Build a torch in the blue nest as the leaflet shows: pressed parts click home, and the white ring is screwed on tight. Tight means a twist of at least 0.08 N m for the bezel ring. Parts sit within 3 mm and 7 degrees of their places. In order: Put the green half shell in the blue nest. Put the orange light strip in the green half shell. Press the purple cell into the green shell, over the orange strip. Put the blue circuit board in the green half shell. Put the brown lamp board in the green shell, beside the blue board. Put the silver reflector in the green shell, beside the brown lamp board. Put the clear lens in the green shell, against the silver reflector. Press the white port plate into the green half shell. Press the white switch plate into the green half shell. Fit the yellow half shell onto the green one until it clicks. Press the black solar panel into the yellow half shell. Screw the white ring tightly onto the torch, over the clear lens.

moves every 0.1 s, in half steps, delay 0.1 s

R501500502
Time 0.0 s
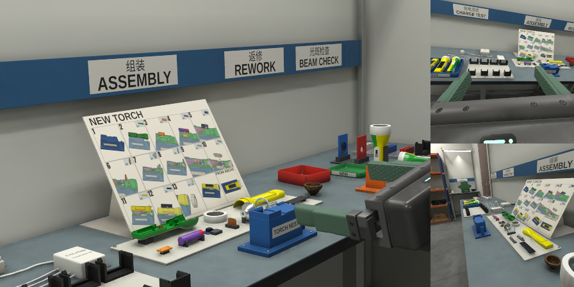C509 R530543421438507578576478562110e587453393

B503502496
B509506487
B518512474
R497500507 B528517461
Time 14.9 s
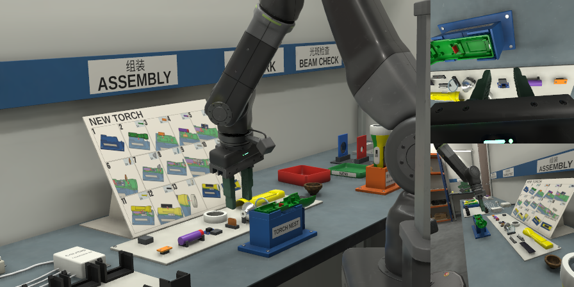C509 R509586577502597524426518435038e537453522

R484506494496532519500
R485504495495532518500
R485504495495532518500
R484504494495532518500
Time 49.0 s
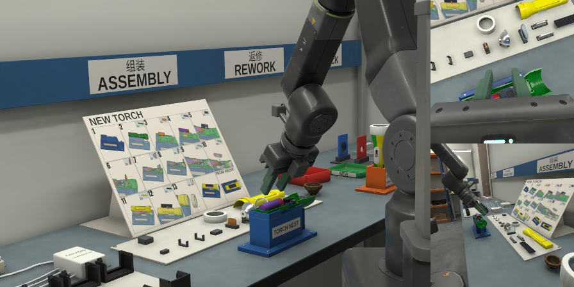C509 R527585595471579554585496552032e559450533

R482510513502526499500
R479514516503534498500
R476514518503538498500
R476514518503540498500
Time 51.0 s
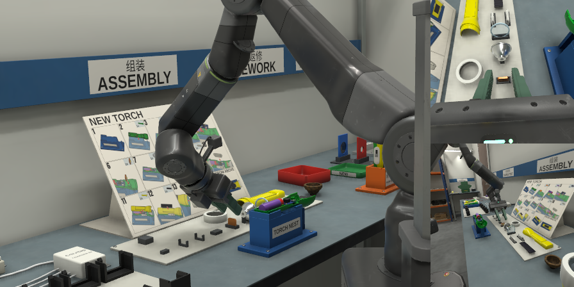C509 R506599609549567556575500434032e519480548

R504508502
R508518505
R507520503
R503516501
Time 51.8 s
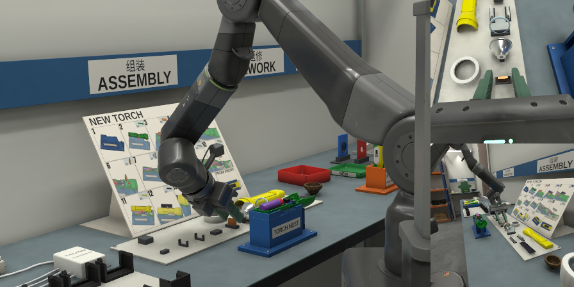C509 R507604610549567556575500434032e518483550

R501498497502500499485
hold
hold
hold
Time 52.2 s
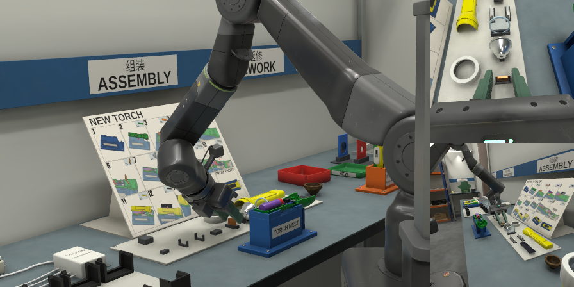C509 R507604610549566556575500434032e518483550

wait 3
R502498499500500500494
hold
hold
R502482496
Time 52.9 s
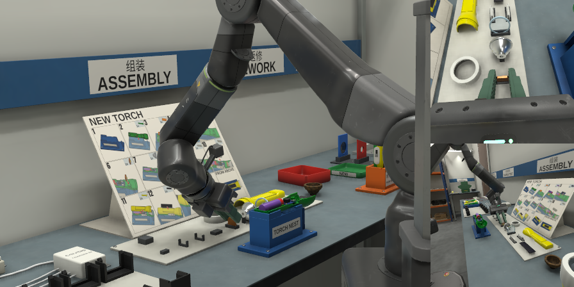C509 R507604610549566556575500434021e518483550

R505466497
R522460491
R543462485
R563454477
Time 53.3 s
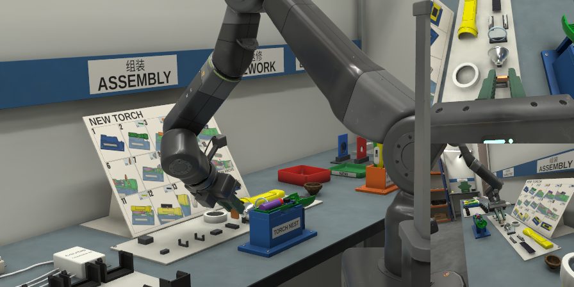C509 R510597609549566556575500434021e520479548

R576444471
R581440468
R584442468500502500500
R582454469
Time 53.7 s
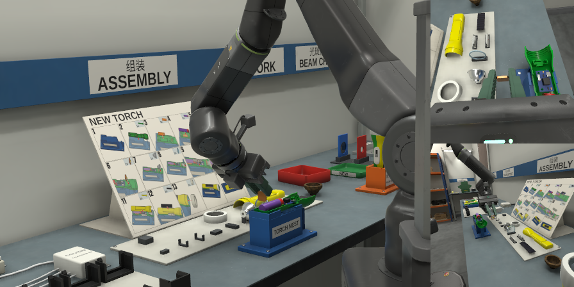C509 R527586603549566556576500434021e532466542

R581468470
R563488477
R543502485
R519506493
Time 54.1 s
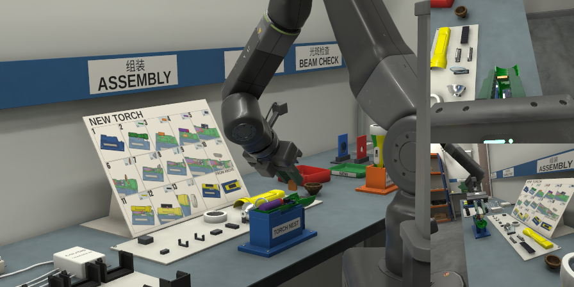C509 R542581598549566556575500434021e542457537

hold
hold
hold
R502510499
R501522497
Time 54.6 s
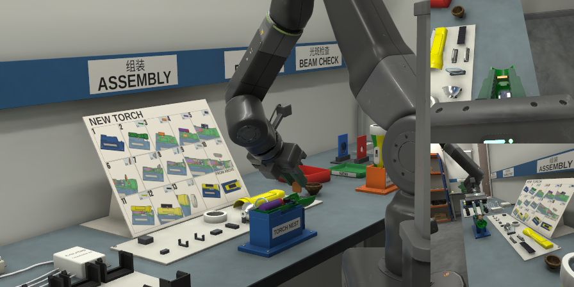C509 R543581598550566556575500434021e543457537

R501526497
R501520497
R502510499
hold
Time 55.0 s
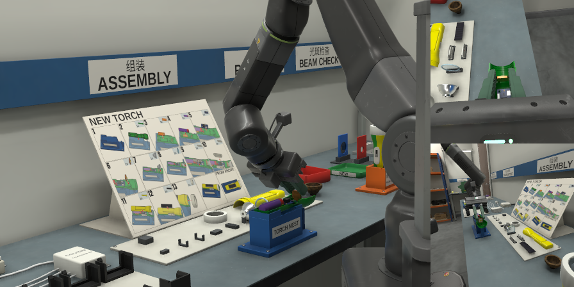C509 R543586597550566556575500434021e540460540

hold
hold
R502498499502500499510
R502498499502500499507
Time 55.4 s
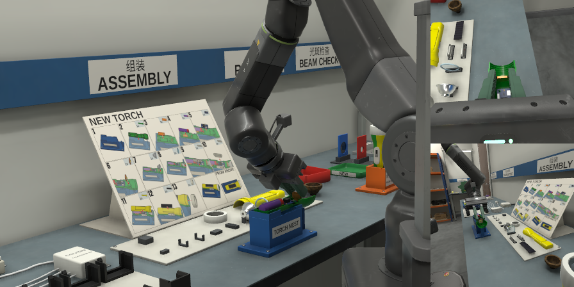C509 R543587597550566556575500434021e540460540

hold
hold
hold
hold
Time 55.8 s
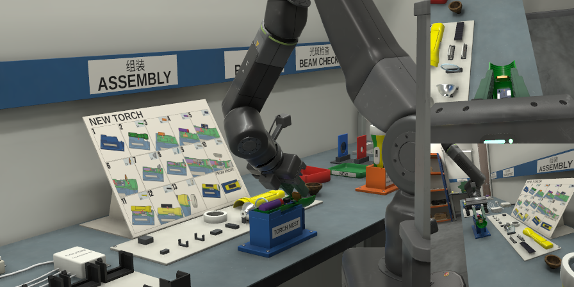C509 R543587598550566556575500434028e539460540

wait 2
R503482498
R500468500501500502526
R487470513
R470482528
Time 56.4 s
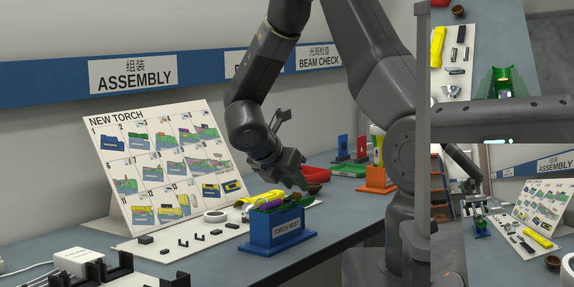C509 R542583598549566557575501434030e541458538

R452498544
R441510556
R438524558
R441536556
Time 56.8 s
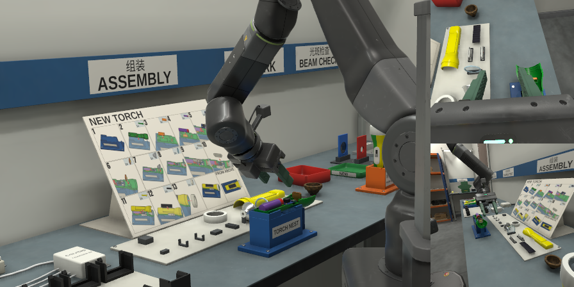C509 R531583609550566556575500434054e538462542

R445542551
R451538545
R465526534
R478516521
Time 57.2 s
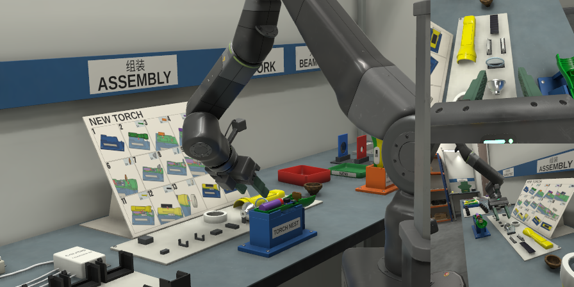C509 R519592620550566556575500434054e530473550

R491506508
R498500501
R502498499498500501500
hold
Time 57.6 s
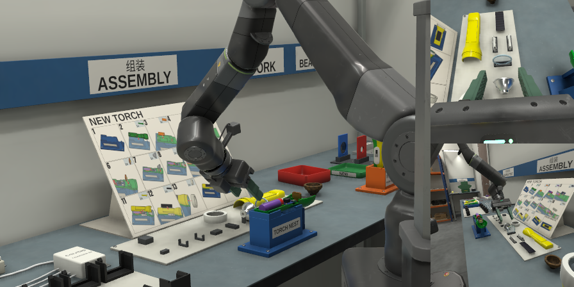C509 R517593622550566556575500434054e528477552

R502498499500500500500
hold
R504508500
R506520501
R506528501
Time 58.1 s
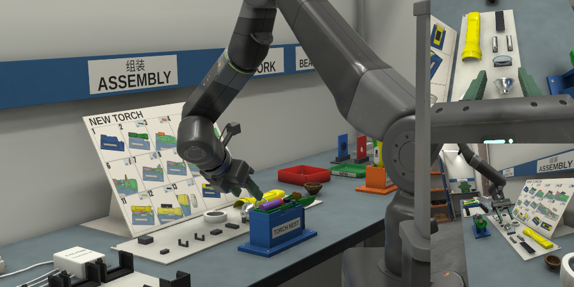C509 R517594622550566556575500434054e528477553

R503528501
R502524499
R501516497
R501508497
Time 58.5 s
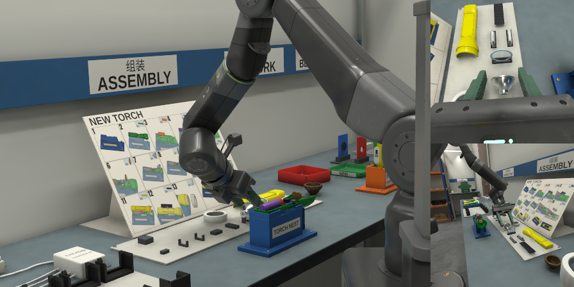C509 R518600622550566556575500434054e526481556

R501504497
hold
hold
R502498499500500500487
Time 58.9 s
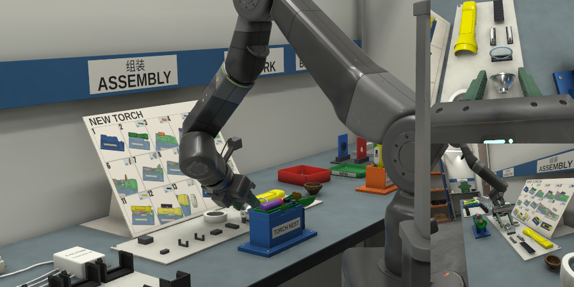C509 R518602622550566556575500434054e525482556

hold
hold
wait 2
R502496499500500500494
hold
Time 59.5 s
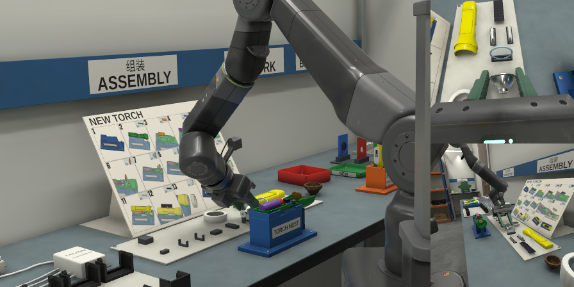C509 R518602622550566556575500434045e525482556

R501498497
hold
hold
hold
R503482498
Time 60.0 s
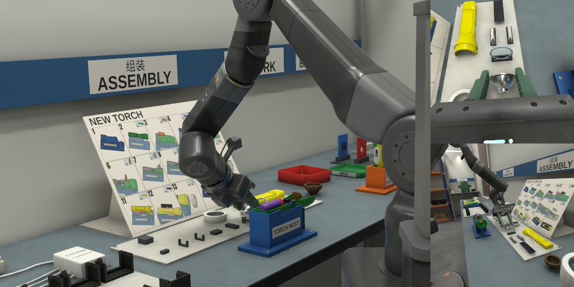C509 R518602622550566556575500434045e525482556

R505466497
R518458487
R533456477
R548446467
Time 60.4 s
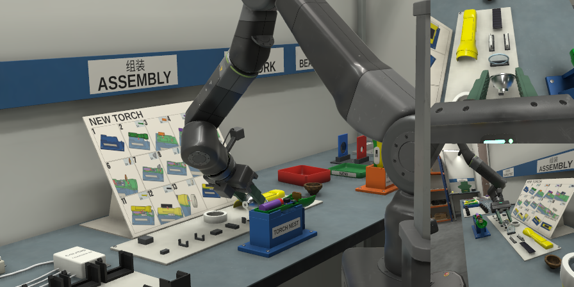C509 R520595621550566556575500434045e528478554

R560434460
R568430457
R569436456
R572462452
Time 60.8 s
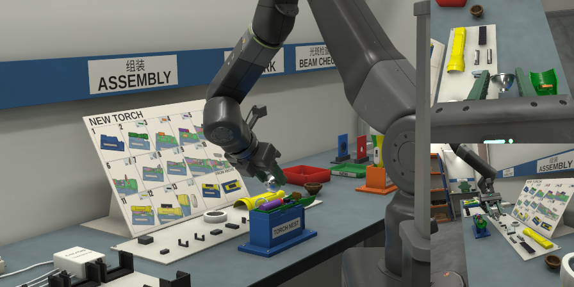C509 R533582612549566556575500434045e538464545

R573488451
R556504462502500499500
R536510475
R518506487
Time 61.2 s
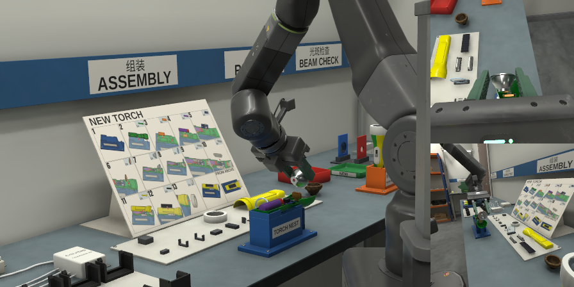C509 R546579604549566557575500434045e546457539

hold
R502498499
hold
R502502499
R503510501500502500500
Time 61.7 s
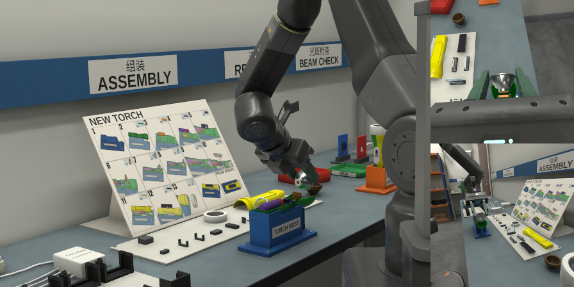C509 R547580603550566557575500434045e546457539

R503520501
R502522499
R501522497
R502518499
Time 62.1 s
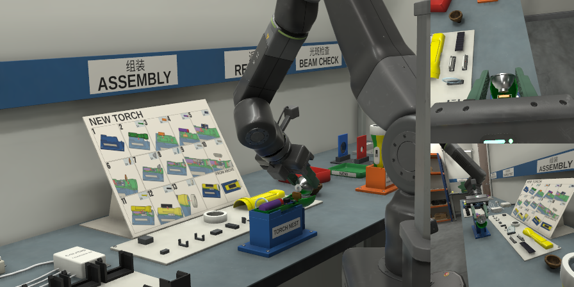C509 R548584603550566556574500433045e544459541

R502514499
hold
hold
R503498498
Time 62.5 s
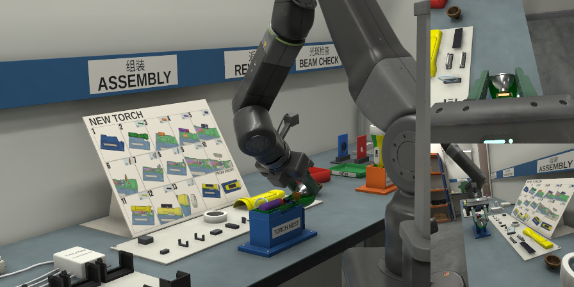C509 R548587603550566556574500433045e543461544

hold
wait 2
R501498497500500500510
R501498497500500500506
hold
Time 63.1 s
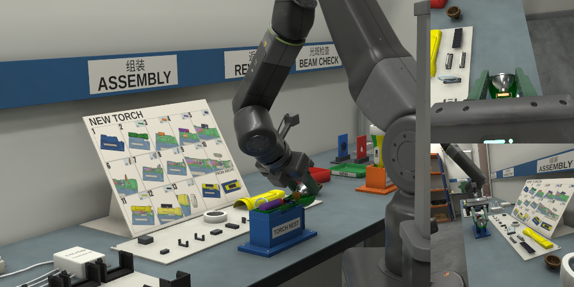C509 R548587603550566556574500433047e543461544

hold
hold
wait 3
R502488499
R502476499
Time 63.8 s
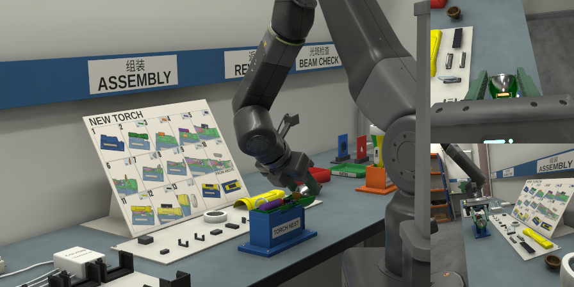C509 R548587603550566556574500433051e543461543

R503466498
R500464500500500500503
R489470516
R473482536
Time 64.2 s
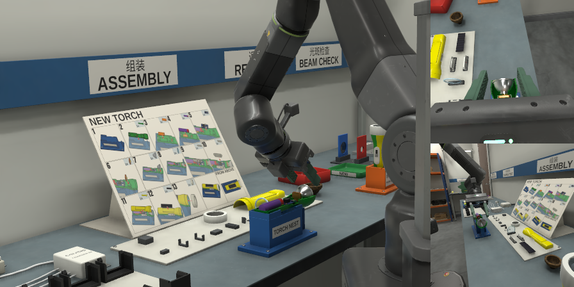C509 R548581603550566556574500433051e546457539

R457498556
R447514566
R448532568501498502500
R451546564
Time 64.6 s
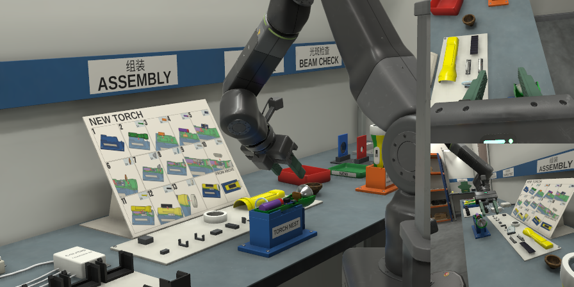C509 R539580614551566556574500433054e543461544

R455550559
R458546553500498500500
R471534540
R482520523
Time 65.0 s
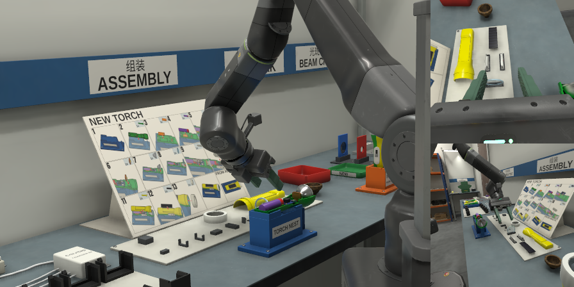C509 R528591628550566556575500434054e535474555

R492508510
hold
hold
hold
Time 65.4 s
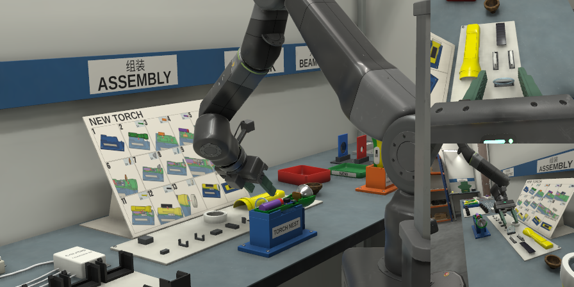C509 R526594631550566557575500434054e533478558

R506508501
R507518503
R506526501
R502528499
